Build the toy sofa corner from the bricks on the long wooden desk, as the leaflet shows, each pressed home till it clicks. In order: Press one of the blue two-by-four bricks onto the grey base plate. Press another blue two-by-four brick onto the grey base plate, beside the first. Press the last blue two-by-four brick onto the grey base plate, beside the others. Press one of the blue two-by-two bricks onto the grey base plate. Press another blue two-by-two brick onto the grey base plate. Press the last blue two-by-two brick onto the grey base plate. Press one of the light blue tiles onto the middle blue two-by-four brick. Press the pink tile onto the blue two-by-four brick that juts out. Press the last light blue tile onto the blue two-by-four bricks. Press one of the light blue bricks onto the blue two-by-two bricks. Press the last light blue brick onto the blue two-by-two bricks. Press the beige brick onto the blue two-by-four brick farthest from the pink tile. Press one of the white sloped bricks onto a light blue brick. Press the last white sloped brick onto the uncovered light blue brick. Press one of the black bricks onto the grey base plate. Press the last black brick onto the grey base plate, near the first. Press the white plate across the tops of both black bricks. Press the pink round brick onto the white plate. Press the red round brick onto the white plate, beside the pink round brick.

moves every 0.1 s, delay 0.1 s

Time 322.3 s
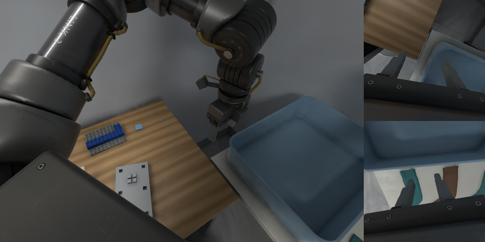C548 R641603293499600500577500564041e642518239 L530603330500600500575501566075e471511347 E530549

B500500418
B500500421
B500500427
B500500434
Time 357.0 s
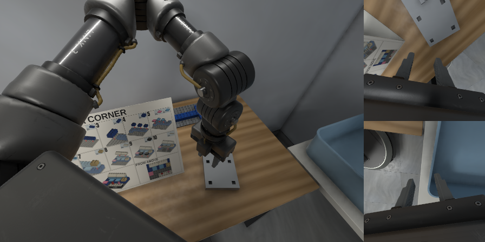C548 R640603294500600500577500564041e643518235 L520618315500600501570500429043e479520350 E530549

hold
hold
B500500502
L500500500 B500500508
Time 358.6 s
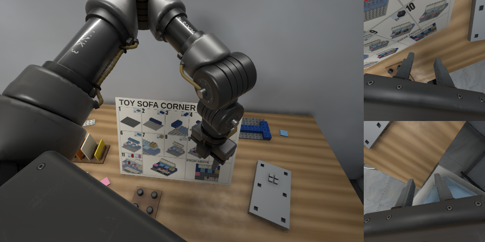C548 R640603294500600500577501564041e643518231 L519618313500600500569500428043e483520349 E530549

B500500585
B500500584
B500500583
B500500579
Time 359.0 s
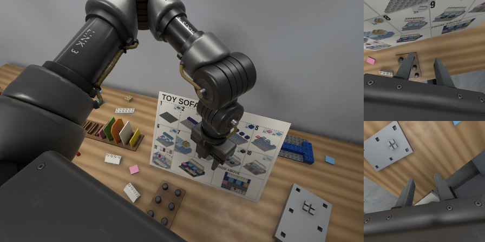C548 R640603294500600500577501564041e643518231 L519618313500600500569500428043e483520350 E530549

B500500572
B500500567
B500500562
B500500553
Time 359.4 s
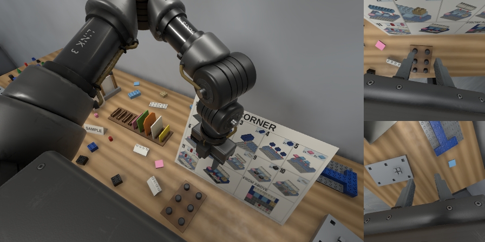C548 R640603294500600500577500564041e643518232 L519618313500600500569500428043e482520350 E530549

B499500545
R501500499 B499500536
R501500498 L501499499 B500500527
B500500516
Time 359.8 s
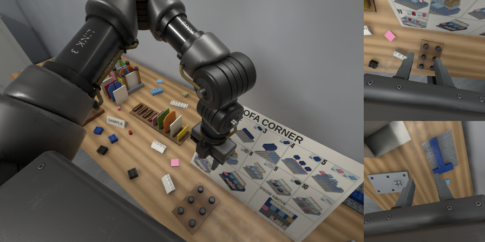C548 R640603294500600500577500564041e643518234 L519618313500600500569500428043e481520349 E530549

R501500498 L502500499 B500500507
hold
hold
hold
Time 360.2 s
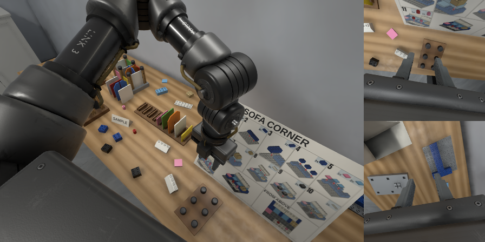C548 R640603294500600500577500564041e643518235 L520618313500600500569500428043e480520349 E530549

hold
hold
E491501
E468504
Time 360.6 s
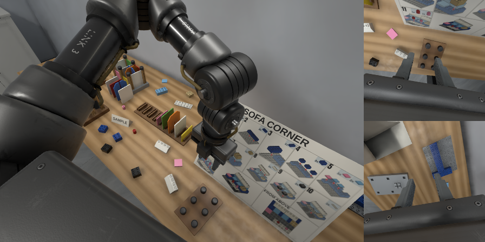C548 R640603294500600500577500564041e643518235 L520618313500600500569500428043e480520349 E530549

E438509
E416512
E414512
E435509
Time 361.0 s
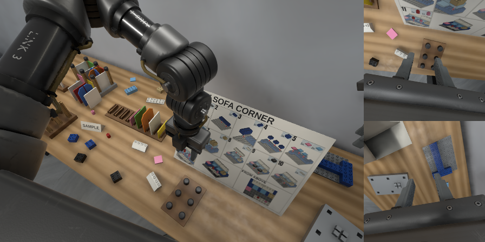C550 R621602326500600500559500580041e637518269 L499617316500600500584500446043e452519341 E516551

hold
hold
hold
hold
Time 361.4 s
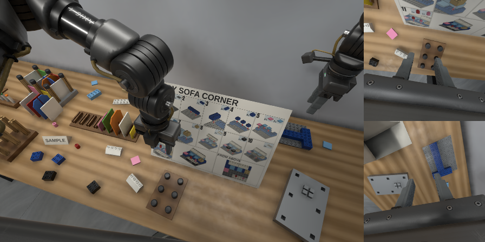C552 R602602346500600500545500589041e629517293 L484617314500600500592500462043e433519331 E506552

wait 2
L490503501
L479507502500501500505
L463512503
L452515505500501500500
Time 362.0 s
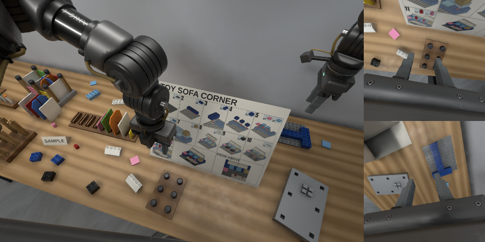C552 R602602346500600500544500590041e628517293 L480618315499600500592500462043e429520331 E506552

L445516505500502500500
L444517505e442515489
L444516505500502500500e440514484
L444515505e440514479
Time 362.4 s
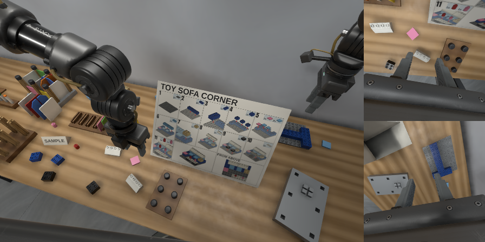C552 R602602346500600500544500590041e629517293 L460624316500600500591500460048e408526329 E506552

L444514506500502500500e440515474
L443515505e441516469
L444514505500502500500e444515465
L443514505e447515461
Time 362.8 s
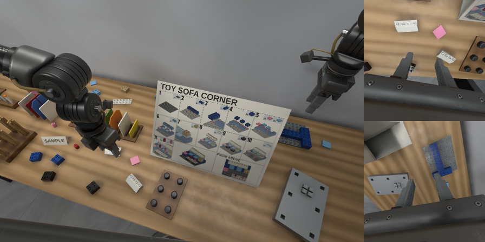C552 R602602346500600500544500590041e628517293 L438630319500600500591500458048e384532319 E506552

L443513506501502501500e452515459
L443514506e458513459
L444514506500502500500e463517458
L444514505500502500500e466519457
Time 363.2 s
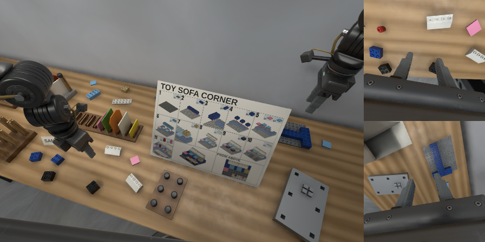C552 R602602346500600500544500590041e628517293 L414636321500600500590500455048e364538302 E506552

L444515505500502500500
L445516505
L450518505500502501500
L456518504e488513479
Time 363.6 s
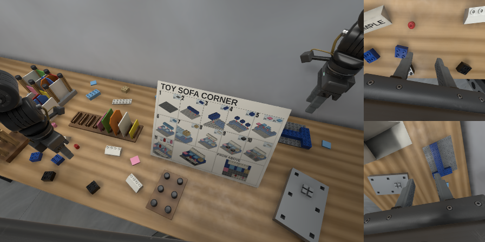C552 R602602346500600500544500590041e629517293 L392642323501600500589499454048e353545286 E506552

L470518503
L483516502
L495509502
L499504500501500500500
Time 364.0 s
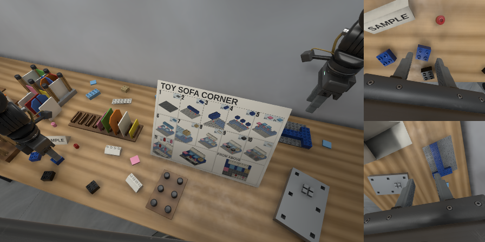C552 R602601346500600500544500590041e629517293 L379648324500600499588500452048e350548280 E506552

hold
hold
hold
L500507500500501500500
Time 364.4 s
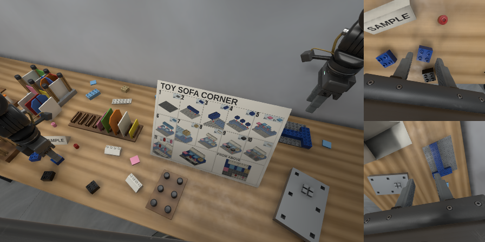C552 R602601346500600500544500590041e628517293 L378650324500600500588500452048e350549280 E506552

L500515500
L499518499
L499515499
L500509499
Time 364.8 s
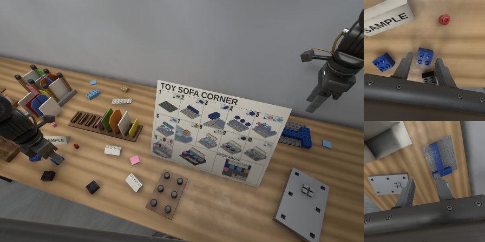C552 R602601346500600500544500590041e628517293 L378654324500600500587500451048e350550281 E506552

hold
hold
L500500500500500500460
L500500500500500500460
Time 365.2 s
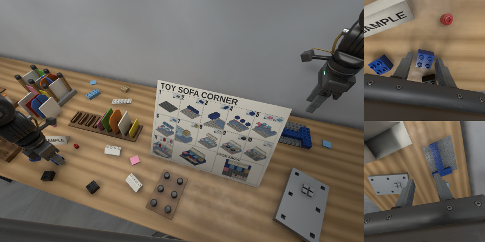C552 R602601346500600500544500590041e628517293 L378657324500600500587500451048e351551282 E506552

L500500500500500500460
L500500500500500500468
L500498500
L500489500
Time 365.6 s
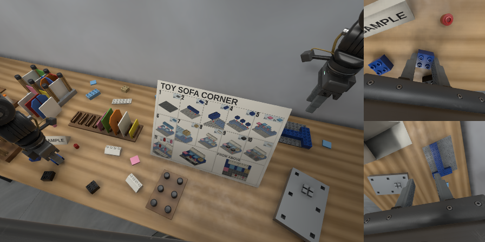C552 R602601346500600500544500590041e628517293 L378657324500600500587500451031e351551282 E506552

L503479500500501500500
L516470499500506500500
L530466497500512500500
L542470496500517500500
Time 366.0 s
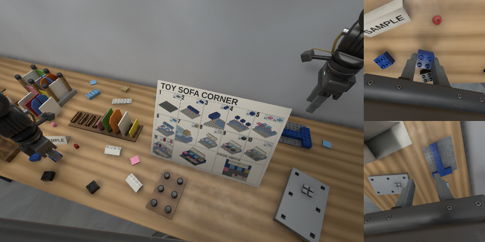C552 R602601346500600500544500590041e629517293 L382648323500600501585500447031e350549281 E506552

L549477495499519500500
L552482495499520500500
L553484495499521500500
L554486495500522500500
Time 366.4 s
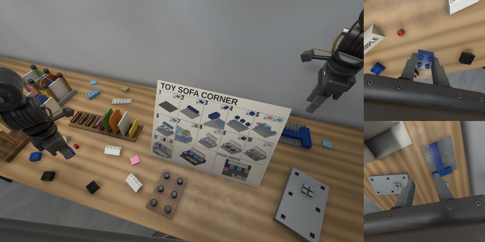C552 R602601346500600500544500590041e628517293 L401638322500600500568500426031e354545289 E506552

L553487495500521500500
L554487495500521499500
L554487495499521499500e541487541
L554487495499521499500e549479541
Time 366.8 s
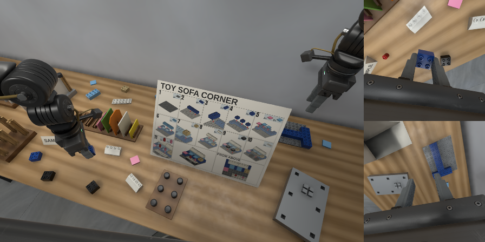C552 R602601346500600500544500590041e628517293 L423633320500600500543501410031e367542305 E506552

L553487495500521500500e554476539
L553487495500521500500e555480534
L553486495500521500500e555484529
L553486495500521500500e555485526
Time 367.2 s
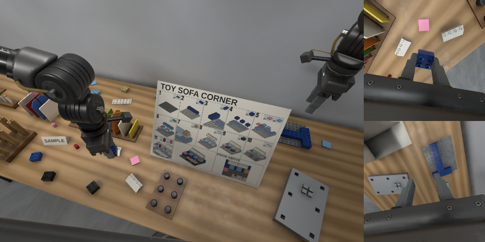C552 R602602346500600500544500590041e628517293 L444628318500600500515500401031e387534321 E506552

L553486495500521499500e557486520
L554485495500521499500
L552485495500521500500
L548485495500519500500
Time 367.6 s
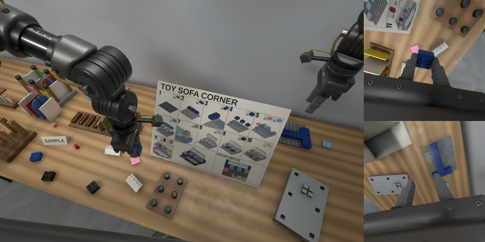C552 R602602346500600500544500590041e628517293 L466623316500600500485500401031e410528330 E506552

L543487496500517500500
L533490497500513499500
L522493498500509499500
L511497499
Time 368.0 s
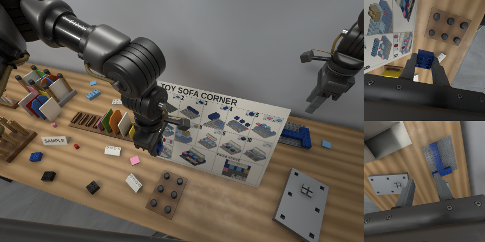C552 R602602346500600500544500590041e628517293 L481618315500600500464500407031e428524333 E506552

L504499499500502500500
hold
hold
hold
B500500498
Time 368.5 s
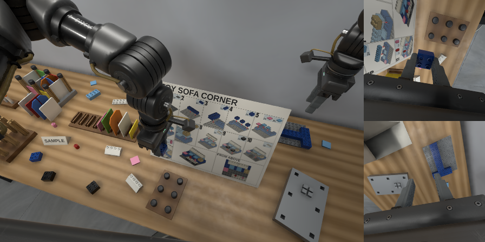C552 R602602346500600500544500590041e628517293 L484617315500600500461500408031e431524333 E506552

B500500492
B500500482
B500500471
R502500499 B500500461
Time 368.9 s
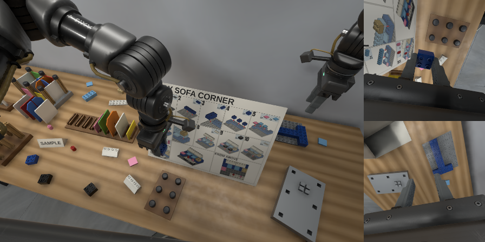C552 R602602346500600500544500590041e628517294 L484617315500600500461500408031e430524332 E506552

L502499500 B500500453
R502500499 B500500445
B500500438
B500500431
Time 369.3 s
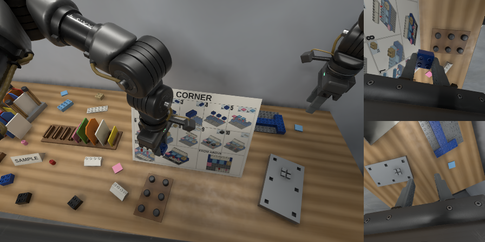C552 R602602346500600500544500590041e627517296 L484617315500600500461500408031e429524331 E506552

R501500499 B500500426
R501500498 L501500499 B500500422
B500500419
B500500415
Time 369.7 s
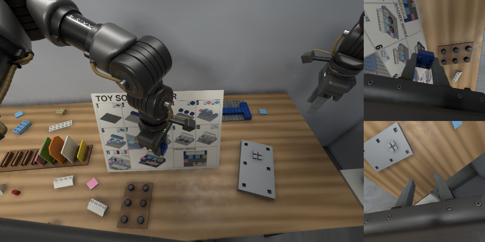C552 R602602345500600500544500590041e626517296 L484617315500600500461500408031e428524330 E506552

L500500500 B500500414
B500500415
B500500417
B500500417
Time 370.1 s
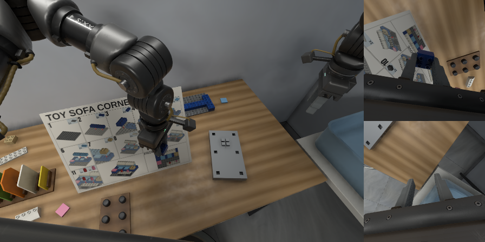C552 R602602345500600500544500590041e626517296 L484617315500600500461500408031e428524330 E506552

B500500422
B500500427
B500500433
B500500439
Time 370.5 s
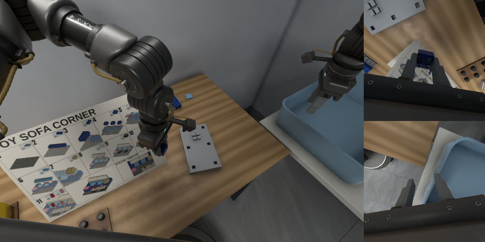C552 R602602345500600500544500590041e627517296 L484617315500600500461500408031e428524331 E506552

B500500446
R499499501 B500500455
L499500500 B500500465
R498500501 L498500500 B500500474
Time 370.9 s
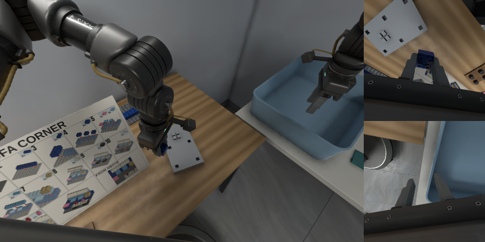C552 R602602346499600500544500590041e628517294 L484617315500600500461500408031e430524332 E506552

R498500500 B500500483
R498500501
hold
L499500500
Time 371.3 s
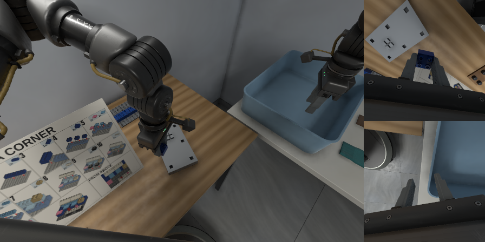C552 R602602346500600500544500590041e628517293 L484617315500600500461500408031e431524333 E506552

hold
hold
hold
L496502506500492500500
L492504514500483500500
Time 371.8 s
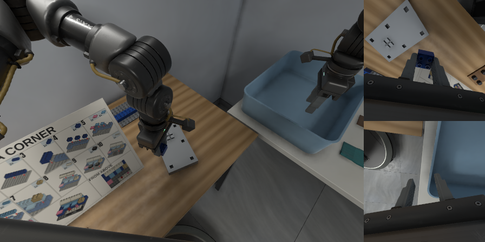C552 R602602346500600500544500590041e628517293 L484617315500600500461500408031e431524333 E506552

L486508524500472500500
L481510531500464500500
L479511535500459500500
L478511536501458500500
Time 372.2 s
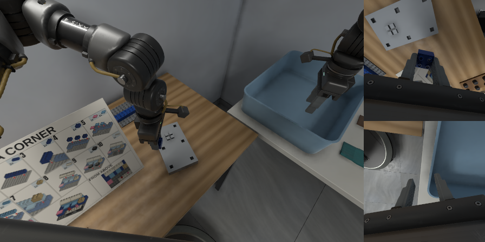C552 R602602346500600500544500590041e628517293 L479620323500600500495500400031e424527333 E506552

L479511535501459500500
L479511536501458500500e481510498
L479511535500457500500e485504497
L479511536500457500500e488499497
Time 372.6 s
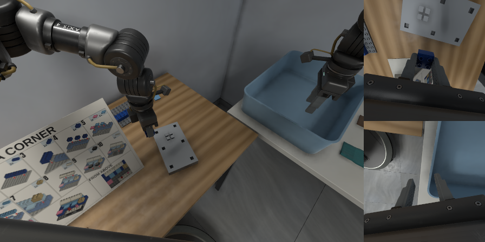C552 R602602346500600500544500590041e628517293 L470625337500600500551500414031e414532332 E506552

L479511536501458500500e490504498
L479511536501458500500e490509499
L479512535501458500500
L479511536500457500500
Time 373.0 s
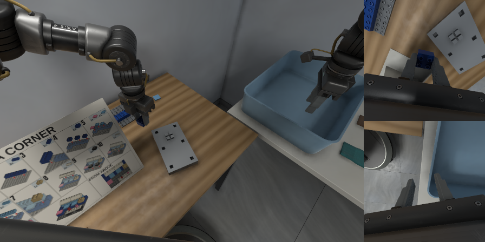C552 R602602346500600500544500590041e628517293 L462629352500600500591500458031e410534331 E506552

L479512535500458500500
L479513535501458500500
L479516535501458501500
L480518534501460500500
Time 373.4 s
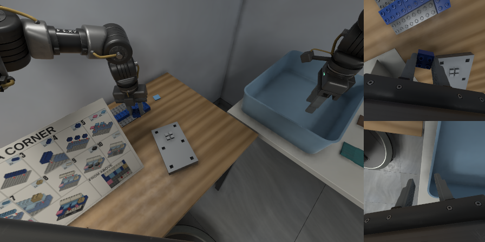C552 R602602346500600500544500590041e628517293 L453634366500600500599500516031e409541332 E506552

L483522530501465500500
L486525525501471500500
L492524516500481500500
L497520507500492500500
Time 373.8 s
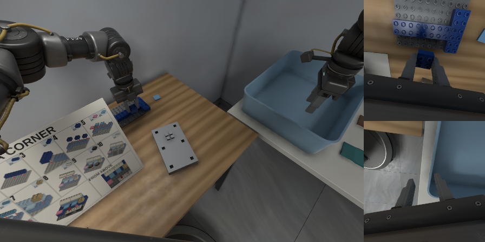C552 R602602346500600500544500590041e628517293 L445643378500600500578500562031e412550333 E506552

L500512501
L500505500501500500500
hold
L500500499500500500500
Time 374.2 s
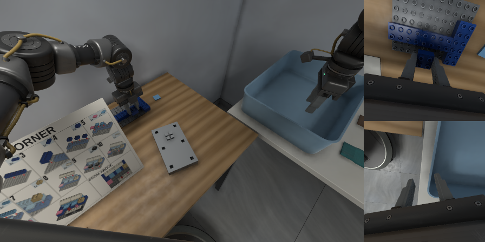C552 R602602346500600500544500590041e628517293 L445648380500600500574500568031e414554333 E506552

hold
L501504500
L500511501
L500514501
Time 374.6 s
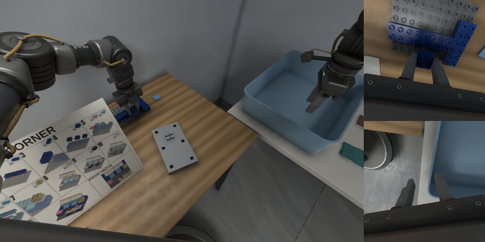C552 R602602346500600500544500590041e628517293 L445649380500600500573500568031e414554333 E506552

L498511502
L498507502
L499504501
L500503500
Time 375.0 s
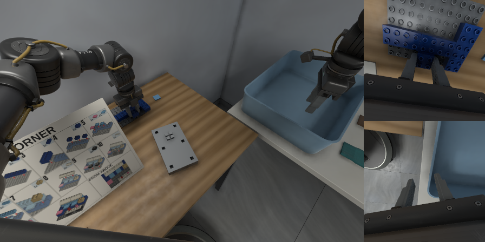C552 R602602346500600500544500590041e628517293 L444654381500600500574500568031e416557333 E506552

L500503500
L500504500
L500504500
L500505499
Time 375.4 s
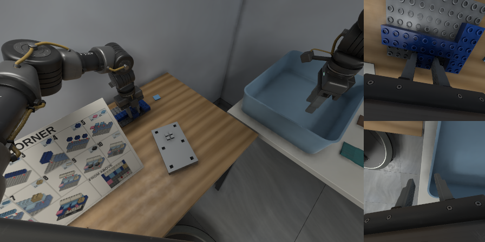C552 R602602346500600500544500590041e628517293 L444655381500600500573500568031e416558334 E506552

L500507499
L500508499
hold
hold
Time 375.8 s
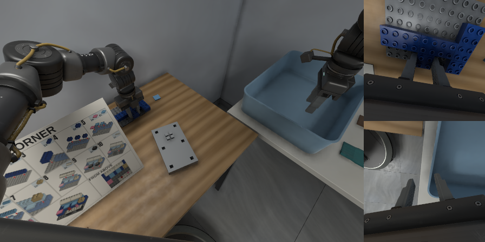C552 R602602346500600500544500590041e628517293 L444656381500600500573500568031e416559334 E506552

L500502499
L500500499499500500512
hold
L500499500
hold
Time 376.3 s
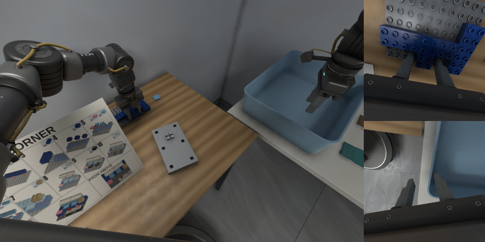C552 R602602346500600500544500590041e628517293 L444656381500600499573500568043e416559333 E506552

L500497500
L500489500
L502479498500501500500e495482500
L513469491501507500500
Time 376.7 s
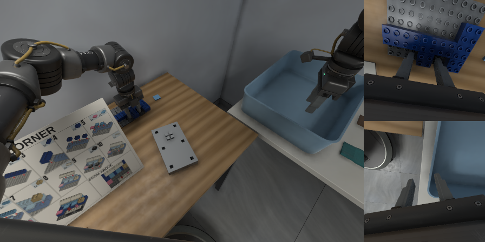C552 R602602346500600500544500590041e628517293 L444653381500600500573500568043e416558333 E506552

L524466482500513501500
L535469475500519500500
L540475472499521500500
L541480470500523500500
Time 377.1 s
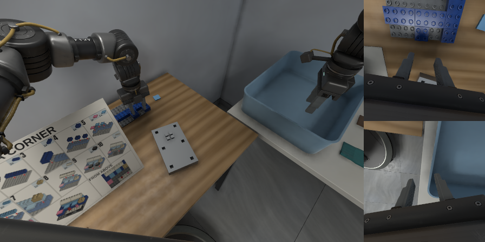C552 R602602346500600500544500590041e628517293 L455641374500600500585500552043e415548334 E506552

L540482469500523500500
L538483465499524500500e517480502
L534482462499524500500e517472500
L530481457500525500500
